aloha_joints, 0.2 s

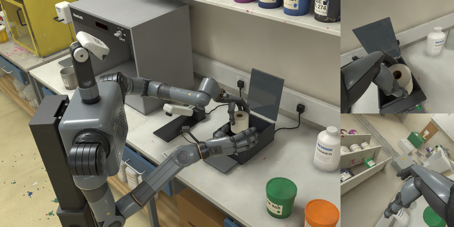R joints -2 0 -32 121 -45 -27 117, 558 -15 406, 66 75 0, 73 -64 25, 96, tips 17 -13 122, 29 106 124, 6 107 125, -18 107 121. L joints 12 58 -21 117 24 -74 92, 596 322 217, 26 -27 -93, -72 -70 0, 73, tips 17 1 124, 27 -88 125, 6 -89 125, -16 -83 121. Torso joints 796. Camera 441 -1082 1234, -9 82 -57, 99 5 -10
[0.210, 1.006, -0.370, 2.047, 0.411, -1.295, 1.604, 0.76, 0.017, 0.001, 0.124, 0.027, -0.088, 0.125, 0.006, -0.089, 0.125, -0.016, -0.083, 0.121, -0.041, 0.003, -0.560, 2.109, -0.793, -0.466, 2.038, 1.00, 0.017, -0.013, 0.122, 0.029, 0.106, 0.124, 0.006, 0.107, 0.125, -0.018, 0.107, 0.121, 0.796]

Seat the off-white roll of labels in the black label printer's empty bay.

[0.238, 1.021, -0.348, 1.927, 0.459, -1.219, 1.546, 0.60, 0.017, -0.010, 0.125, 0.026, -0.080, 0.125, 0.006, -0.084, 0.124, -0.016, -0.084, 0.121, -0.043, 0.003, -0.560, 2.110, -0.793, -0.465, 2.039, 1.00, 0.017, -0.013, 0.122, 0.029, 0.106, 0.124, 0.006, 0.107, 0.125, -0.018, 0.107, 0.121, 0.796]
